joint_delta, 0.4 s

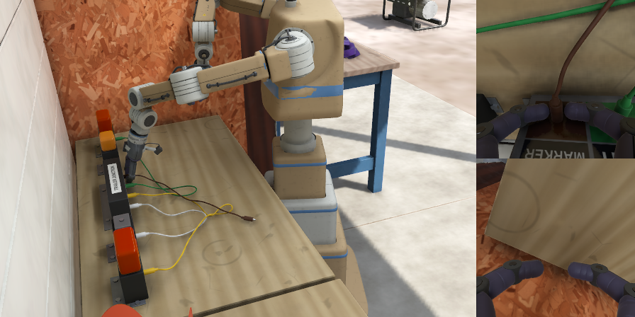R joints 109 16 -121 116 -72 -8 137, 386 -224 918, 24 -20 -95, 64 76 0, 24, tips 0 -20 130, 0 20 130. L joints 81 9 -106 51 -55 -13 61, 578 189 829, 37 2 -93, -31 95 -10, 15, tips 0 17 129, 0 -14 130. Torso joints 523. Base. Camera 102 1559 1631, 7 -88 -48, -100 -4 -6

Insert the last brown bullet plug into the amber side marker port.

R500496505477519524374500i500500500 L544559526674417450607509t500503501i500494501 B500500500
